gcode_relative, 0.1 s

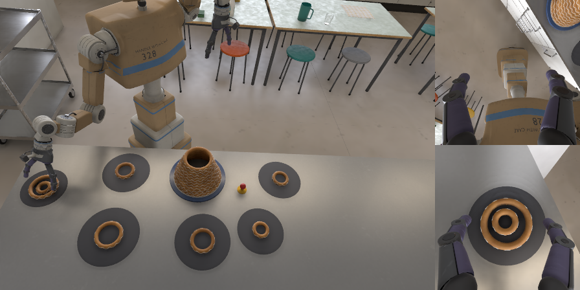R 155 -728 50, 17 -55 -82, -96 -29 0, 124, tips 0 -70 146, 0 70 147. L 399 71 412, 1 0 -100, 0 -100 0, 126, tips 0 75 146, 0 -74 147. Base. Camera 1000 -740 994, -36 53 -77, 77 63 8

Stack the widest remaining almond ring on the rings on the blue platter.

T1 G91 G1 X-0.1 Y-0.2 Z-7.1 A0.0 B0.0 C0.0 S123.4
